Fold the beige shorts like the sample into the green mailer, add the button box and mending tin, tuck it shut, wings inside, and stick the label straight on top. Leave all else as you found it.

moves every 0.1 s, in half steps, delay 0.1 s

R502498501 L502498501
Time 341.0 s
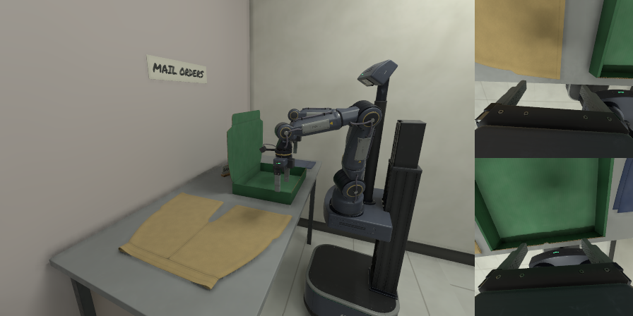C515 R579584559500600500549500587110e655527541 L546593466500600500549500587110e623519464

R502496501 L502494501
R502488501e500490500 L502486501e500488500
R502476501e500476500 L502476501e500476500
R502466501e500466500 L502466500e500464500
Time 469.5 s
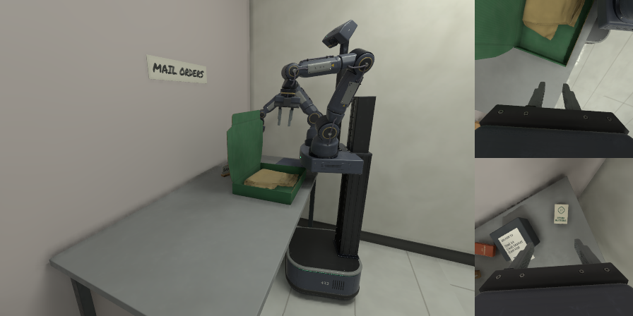C515 R538592717481597516575504566083e608483691 L554534505491600502598509480035e636465511

R486558546504508499500
R489558548503510497500
R488556546501510498500e469554524
R490542535502506500500e480544519
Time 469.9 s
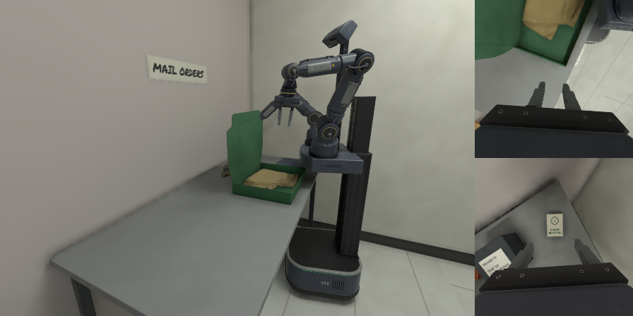C515 R535607728484597520580501560083e598497697 L554534505491600502598509480035e637465511

R493530524502504500500e486530511
R498512511
hold
R501498498
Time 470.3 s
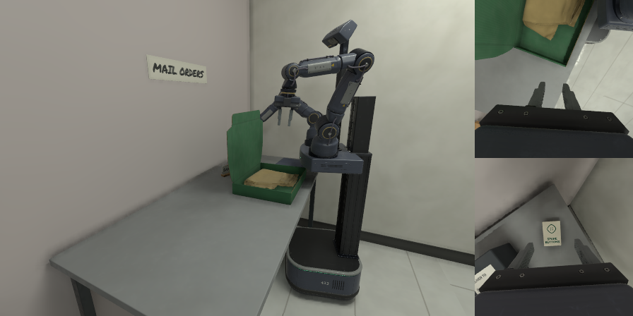C515 R534611732485597521581500558083e596501699 L554534505491600502598509480035e637465511

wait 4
R501498498
hold
hold
hold
R499512502500502502488
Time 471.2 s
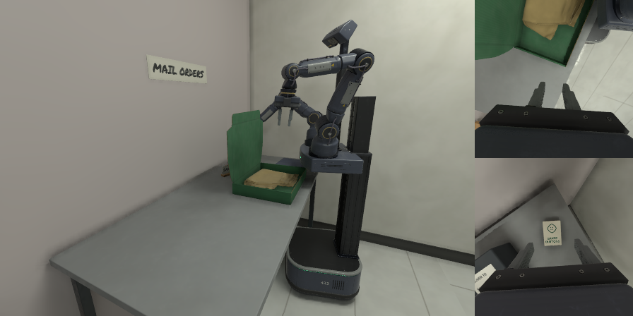C515 R534611731485597521581500559083e596501699 L554534505491600502598509480035e637465511

R495526505
R493540506
R490550509502502500500
R490556509
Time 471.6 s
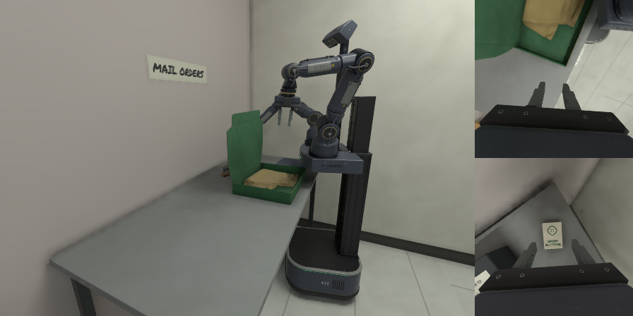C515 R532616732485597521582501558071e594505700 L554534505491600502598509480035e636465511

R490552509500502500500
R494540510
R497526505500502502500
R500512502
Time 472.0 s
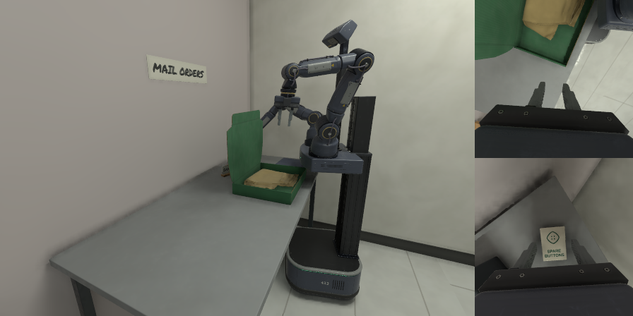C515 R530629735485597521583500557071e588515701 L554534505491600502598509480035e637465511

hold
hold
hold
R500498500500500500494
hold
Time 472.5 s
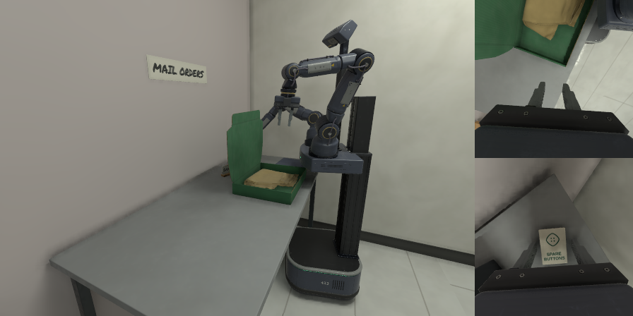C515 R530630735485596522583500556071e588516701 L554534505491600502598509480035e637465511

hold
hold
R501498498500500500494
hold
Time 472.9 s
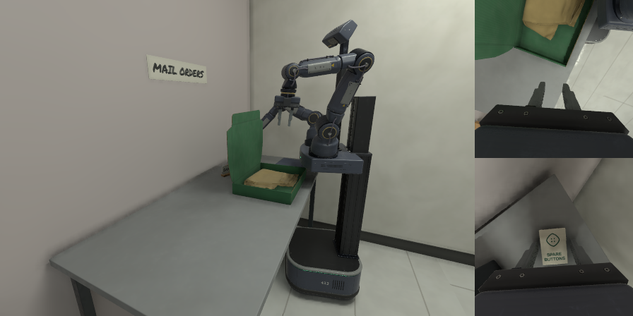C515 R530630735485597521583500556059e588516701 L554534505491600502598509480035e637465511

R502498500500500500494
hold
R502498500500500500494
hold
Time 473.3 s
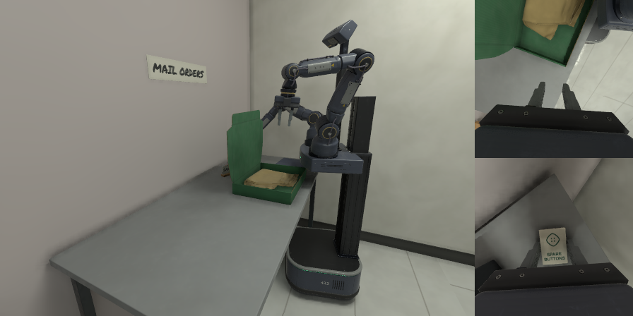C515 R530630735485597521583500556050e588516701 L554534505491600502598509480035e637465511

R502498500500500500494
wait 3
R505474497502498500504
R511446495
R518424490500496500500
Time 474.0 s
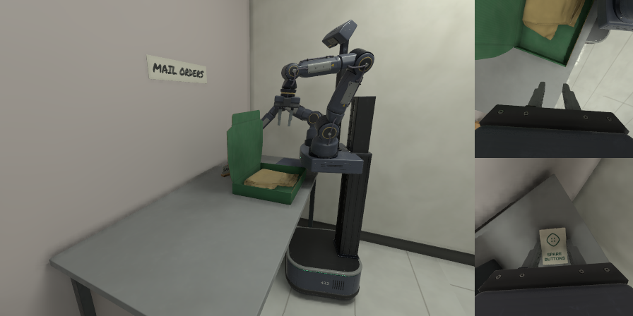C515 R531626735485596522582500557049e590511700 L554534505491600502598509480035e637465511

R525414486498494500500e544432496
R532418480500490500500e550434494
R537432475500486500500
R543446463500478500500
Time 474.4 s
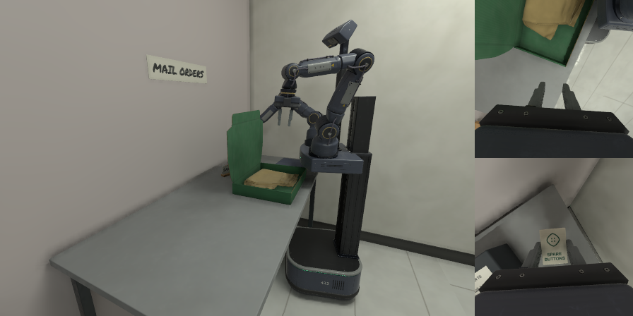C515 R536609731484596521579500562049e600496698 L554534505492600502598509480035e637465511

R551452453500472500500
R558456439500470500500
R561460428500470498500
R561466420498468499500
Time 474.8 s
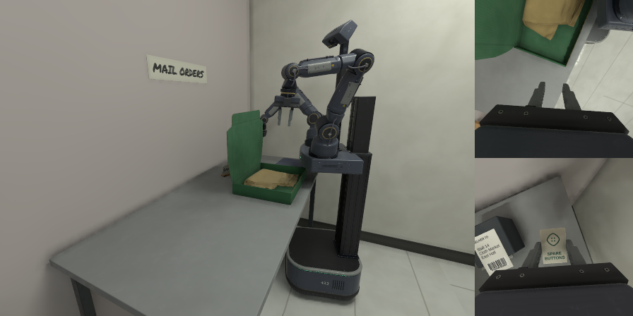C515 R548599720479596518564500576049e612483693 L554533505492600502598509480035e637465511

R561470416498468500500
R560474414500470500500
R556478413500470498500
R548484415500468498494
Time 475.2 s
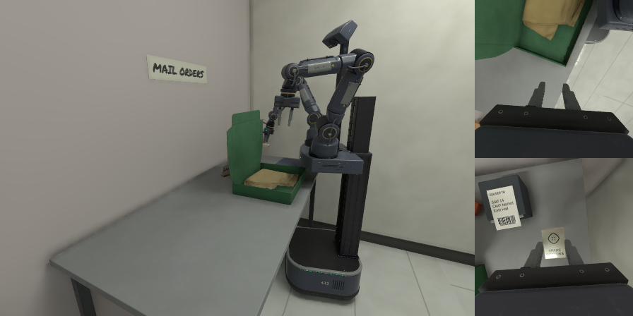C515 R560593701476596513545499589043e624474686 L554534505492600502598509480035e636465511

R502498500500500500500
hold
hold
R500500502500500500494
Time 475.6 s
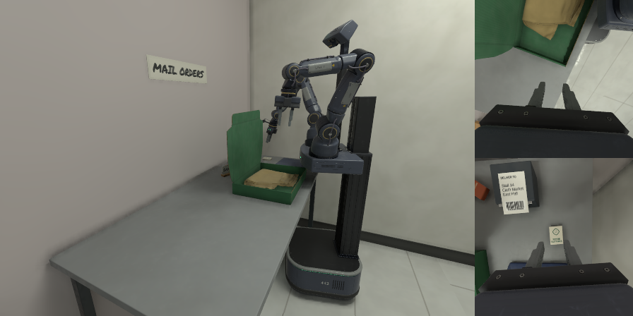C515 R562592699476596511542500591037e624474686 L554534505491600502598509480035e636465511

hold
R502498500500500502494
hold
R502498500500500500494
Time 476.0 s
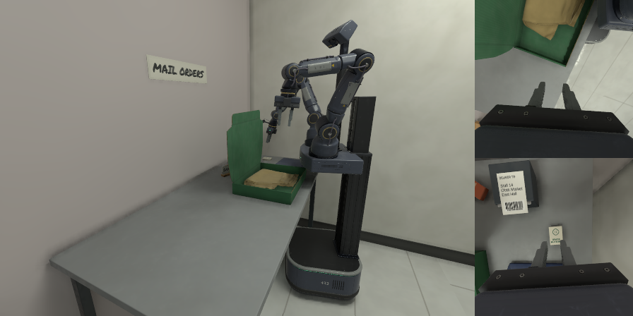C515 R562592699476596511542500591025e624473686 L554534505491600502598509480035e636465511

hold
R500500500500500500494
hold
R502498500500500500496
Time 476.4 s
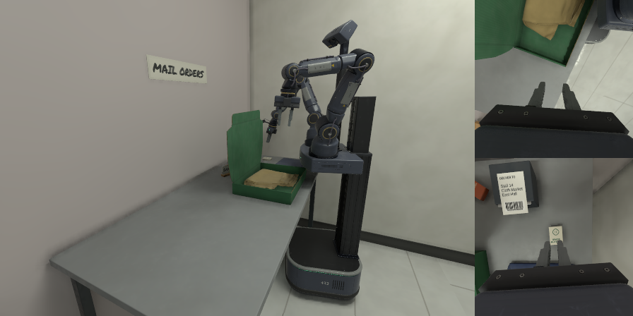C515 R562592699476596511542500591013e624474686 L554534505491600502598509480035e636465511

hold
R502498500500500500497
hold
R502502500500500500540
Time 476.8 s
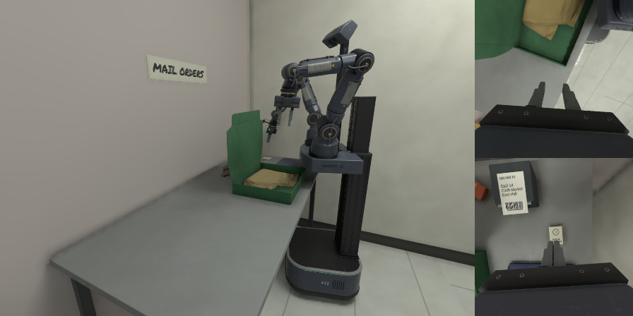C515 R562592699476596511542500591000e624474686 L554534505491600502598509480035e636465511

R500514502499500496540
R501528504496502493540
R499542504496502491540
R501552506495500489540
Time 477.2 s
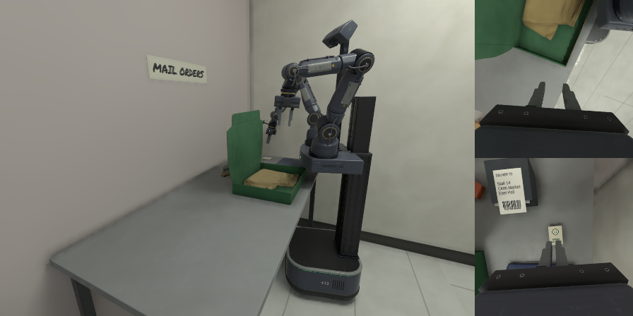C515 R562596700480597510542500591021e619477689 L554534505491600502598509480035e636465511

R501556504493500487540
R501554504493500487532
R500554502495500487500
R502554501495500487500
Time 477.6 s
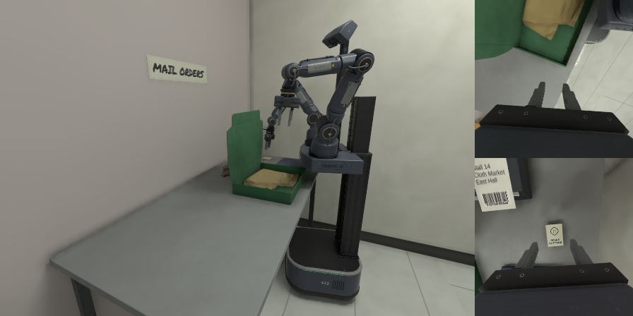C515 R561609701489599505542500591075e609486695 L554534505491600502598509480035e636465511

R500554500496500491500
R502556500496500493500
R502554500497500495500e472546519
R502550501499500494500e475544518
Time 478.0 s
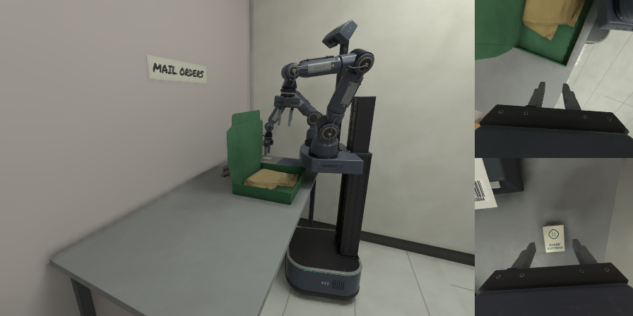C515 R561621701497600502542500591075e602496699 L554534505491600502598509480035e636465511

R502540501499500496500e480534511
R501526498
R500512498500500500500
hold
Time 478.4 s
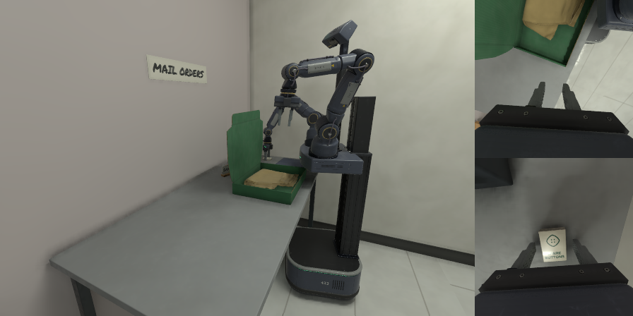C515 R561629701499600501542500591075e599501701 L554534505491600502598509480035e637465511

R502498500
hold
hold
hold
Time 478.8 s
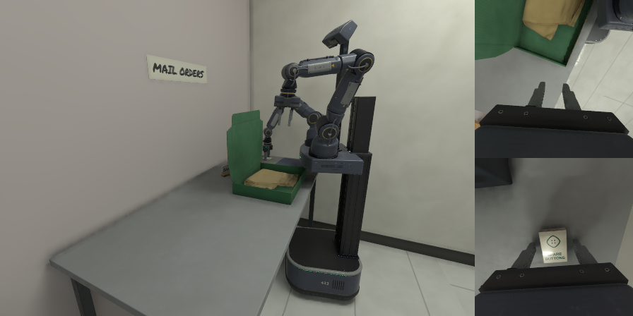C515 R561630701499600501542500591075e599502701 L554534505491600502598509480035e637465511

R500500500
R500504500
R502506500
R502506500
R502506500
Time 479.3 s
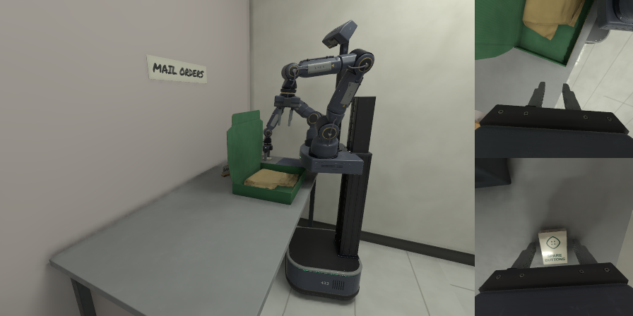C515 R561631701499600501542500591075e598502701 L554534505491600502598509480035e637465511

R502506500
R502498500
hold
hold
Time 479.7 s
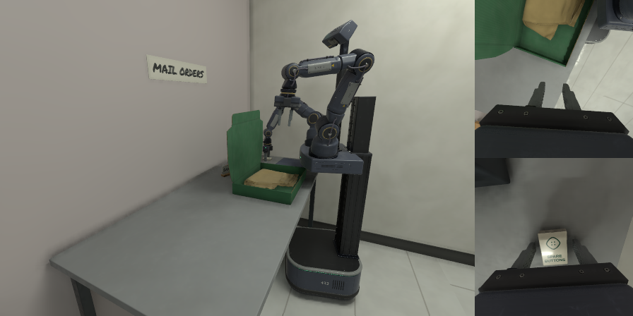C515 R561631701499600500542500591075e598503701 L554534505492600502598509480035e636465511

hold
hold
hold
R502500500500500500460
R502498500500500500460
R502498500500500500460
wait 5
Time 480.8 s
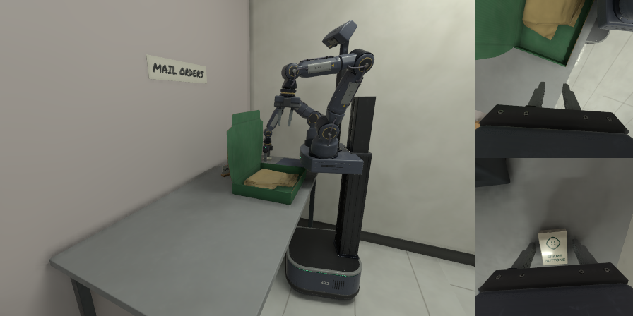C515 R561631701499600501542500591075e598503701 L554534505491600502598509480035e637465511

R500498500500500500460
R500498500500500500460
R502498500500500500490
R502498500500500500490
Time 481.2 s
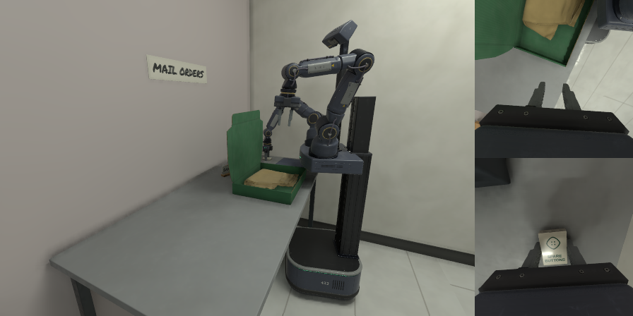C515 R561631701500600500542500591048e598503701 L554534505491600502598509480035e637465511

R502498500500500500490
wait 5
R505484495
R508470490
R511466485500498500500
R511466487498496500500
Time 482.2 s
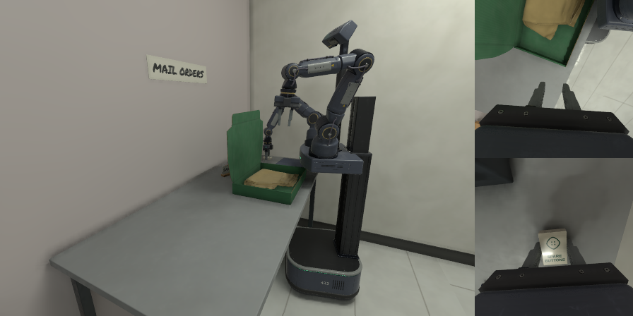C515 R562627700500600501542500591048e600498700 L554534505491600502598509480035e637465511

R509466488
R510468489
R506478492
R503492497500498500500
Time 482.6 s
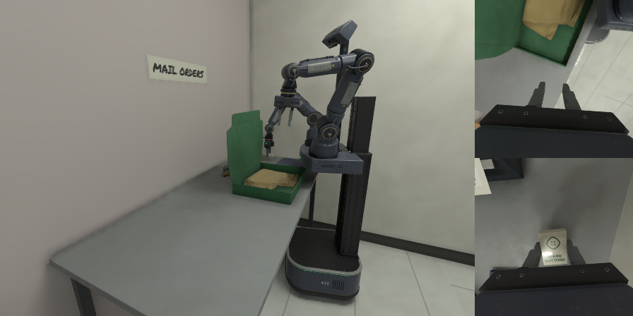C515 R564621697499600500540500591048e603494698 L554534505491600502598509480035e637465511

hold
hold
hold
hold
R510488483500496500500
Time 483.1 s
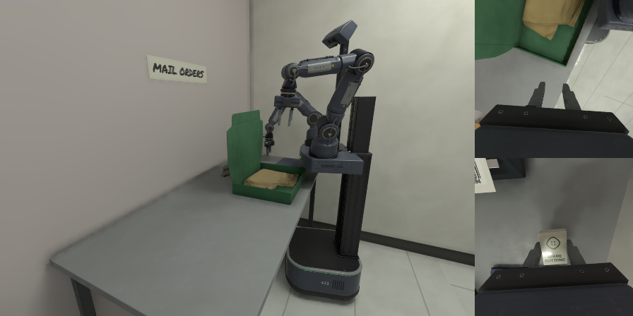C515 R564620697500600500540500592048e604493698 L554534505491600502598509480035e636465511

R519476467500490500500
R524464451500482500500
R527458438500478498500
R527460432500478498500
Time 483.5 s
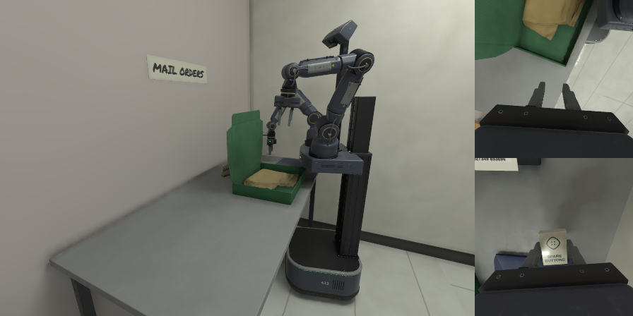C515 R569613687500600500528500596048e607486693 L554534505491600502598509480035e637465511

R525466431500476500500
R522474429500476500500
R519482430500476500500
R514486429500474500500e491488479
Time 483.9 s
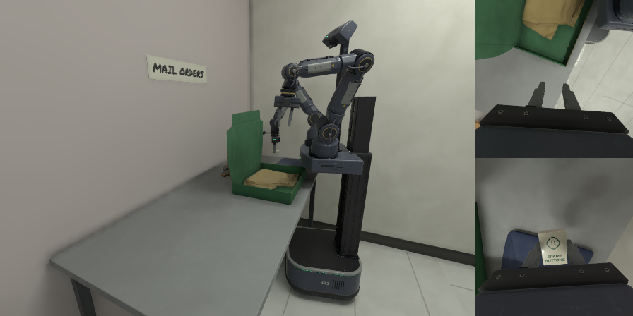C515 R573607672500600500511500599048e608480686 L554534505491600502598509480035e636465511

R513488425500472498500e487492478
R513490423500472498500e480494474
R509492422500474500500
R506492421498472500500
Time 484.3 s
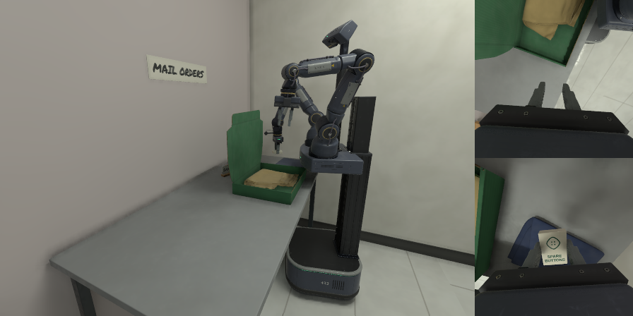C515 R575605655500600501490499599048e603478680 L554534505491600502598509480035e636465511

R504494421498472500500
R504494421500474500500
R502494419500474500500
R500496420498472500500
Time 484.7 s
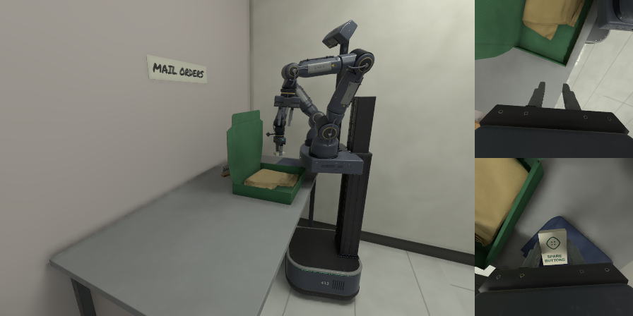C515 R575604637500600501469500595048e596478672 L554534505491600502598509480035e636465511

R498498422498474500500
R497498425500476500500
R496500421500478500500e461516458
R494500421500480500500
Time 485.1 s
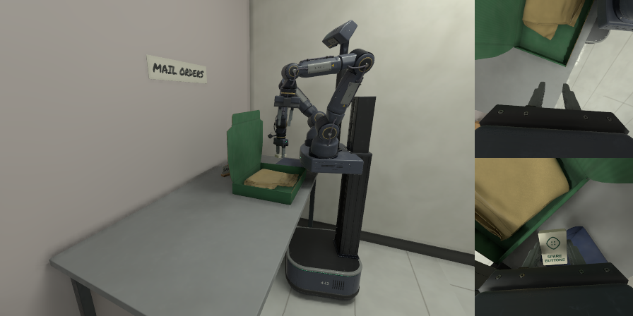C515 R574604620500600501452500588048e587481662 L554534505491600502598509480035e636465511

R494500421498480500500
R494500419498480500500
R492500422500480500500
R490500420500480500500
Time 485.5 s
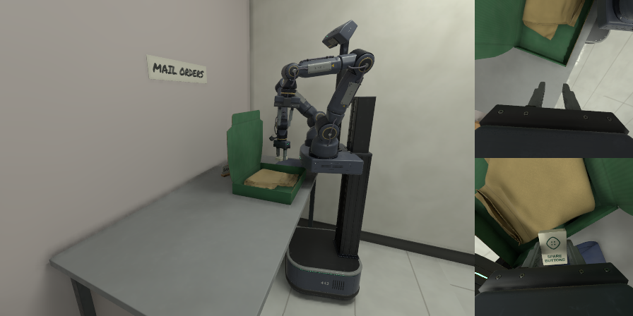C515 R572604602501600501439500579048e580484651 L554534505491600502598509480035e636465511

R490500420498480500500
R490502420498478500500
R490502420499480502500e474530449
R490502422500480502500
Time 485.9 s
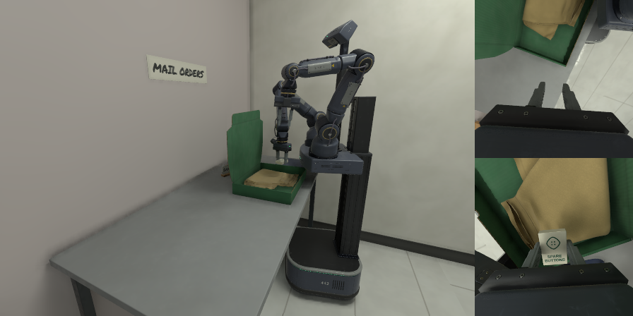C515 R569605585500600500427500569048e574490639 L554534505491600502598509480035e636465511

R492502422500480500500
R494504421498484500500
R492506424498486500500
R493512426500488500500
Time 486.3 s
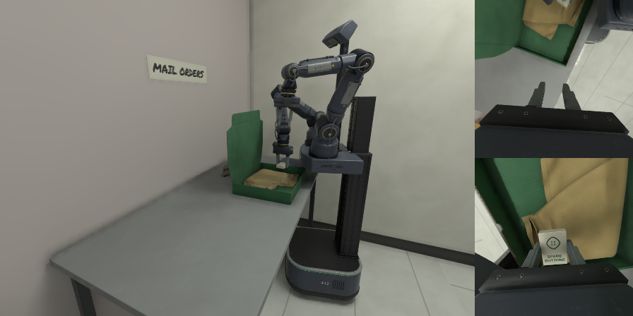C515 R567606569500600500420500560048e571495630 L554534504491600502598509480035e636465511

R495516425500488500500
R495520425499488502500
R493524426499488502500e495548442
R493528426498488500500
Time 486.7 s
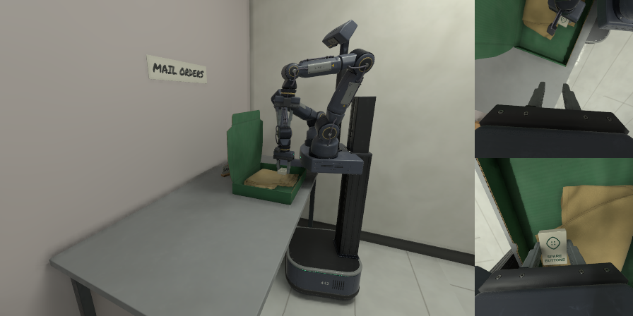C515 R565610552500600501415500552048e570503616 L554534505491600502598509480035e637465511

R494530430498490500500
R497524443498492500500
R499516461500494502500
R500506482
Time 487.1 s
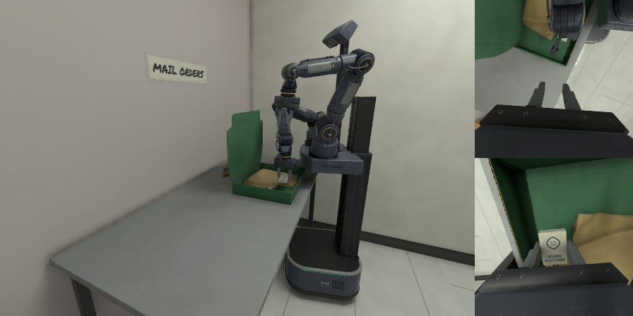C515 R564616537500600501411500545048e570515603 L554534504491600502598509480035e637465511

hold
R500498502498500500500
hold
hold
